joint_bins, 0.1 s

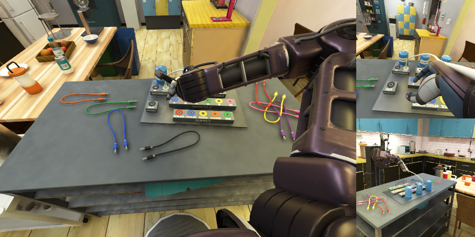R joints 118 51 -120 133 45 -72 145, 502 -134 179, 38 41 -83, 76 -65 3, 16, tips 13 19 104, 13 60 105, 5 37 62, -8 34 55, -18 33 50. Torso joints 652. Base. Head -20 50. Camera 123 -29 509, 61 -22 -77, -34 -94 0

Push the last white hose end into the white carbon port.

128 128 128 128 128 128 128 50 128 128 128 128 128 128 128 128 128 128 128 128 128 128 128 128 128 131 127 128 128
